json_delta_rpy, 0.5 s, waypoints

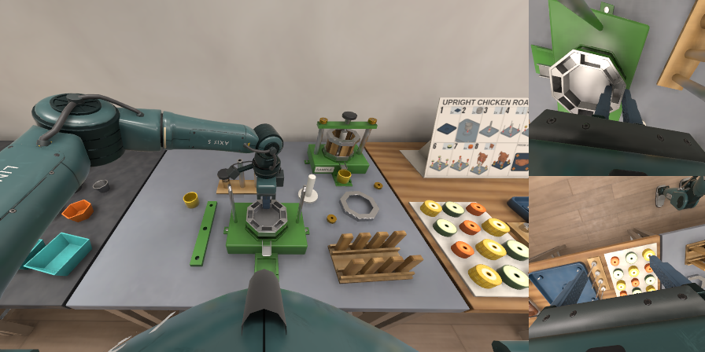R 197 -669 263, 0 0 -100, 0 100 0, 110. L 473 -6 89, 0 -1 -100, 100 -1 0, 19. Base. Head 0 43. Camera 112 0 527, 73 0 -68, 0 -100 0

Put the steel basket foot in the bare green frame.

{"right": {"position": {"x": -0.2, "y": -0.9, "z": -0.4}}, "left": {"position": {"x": -0.5, "y": 0.0, "z": -10.2}, "rotation": {"roll": 0.4, "pitch": -0.1, "yaw": 0.4}, "grip": 0.00}, "base": {"forward": -0.6, "left": 0.4, "turn_left": 0.0}, "head": {"pan": -0.5, "tilt": 0.0}}
